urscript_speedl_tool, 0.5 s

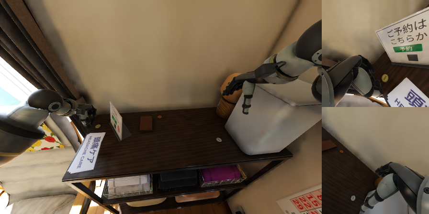R 235 195 282, 0 100 0, -10 0 100, 81, tips 13 -10 103, 18 89 104, 3 90 105, -11 90 102, -24 88 86. L -322 359 357, 0 100 0, -4 0 -100, 12, tips 13 -21 90, 15 -55 90, 5 -37 61, -8 -34 55, -18 -33 49. Camera 417, 0 62 79, 100 0 0

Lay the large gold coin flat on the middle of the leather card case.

speedl(in_tool([0.000, 0.000, 0.000, 0.00, 0.00, 0.00]), a=5) # right
rq_move(0) # right
set_thumb([0.000, 0.000, 0.000]) # right
set_index([0.000, 0.000, 0.000]) # right
set_middle([0.000, 0.000, 0.000]) # right
set_ring([0.000, 0.000, 0.000]) # right
set_little([0.000, 0.000, 0.000]) # right
speedl(in_tool([-0.008, -0.024, 0.070, 0.01, -0.01, 0.06]), a=5) # left
rq_move(195) # left
set_thumb([0.000, 0.020, 0.004]) # left
set_index([-0.004, -0.024, 0.008]) # left
set_middle([-0.001, 0.000, 0.008]) # left
set_ring([0.001, 0.000, 0.005]) # left
set_little([0.000, 0.002, 0.004]) # left
